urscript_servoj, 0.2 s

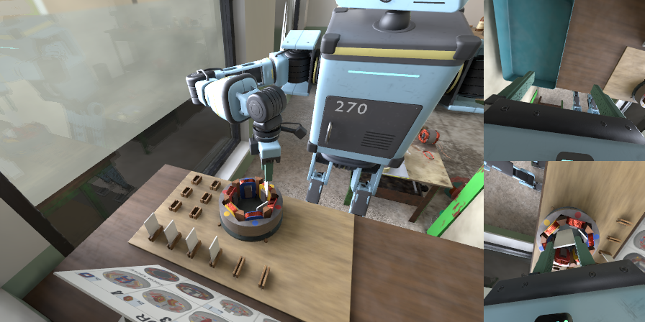R joints 92 56 -76 123 -90 97 -53, 378 -242 1046, -1 2 -100, 87 49 0, 39. L joints 116 45 -77 70 -88 115 -154, 530 371 1228, 0 0 -100, 0 -100 0, 110. Torso joints 498. Base. Camera 840 -101 1474, -71 -33 -63, -39 92 -5
servoj([1.6071, 0.9779, -1.3179, 2.1446, -1.5784, 1.6983, -0.9311]) # right
rq_move(164) # right
servoj([2.0200, 0.7926, -1.3385, 1.2249, -1.5400, 2.0020, -2.6831]) # left
rq_move(0) # left
set_torso([0.498])
set_base([0.000, 0.000, 0.0000])

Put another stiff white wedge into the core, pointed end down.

servoj([1.5841, 0.9769, -1.3307, 2.1581, -1.6063, 1.6786, -0.9244]) # right
rq_move(185) # right
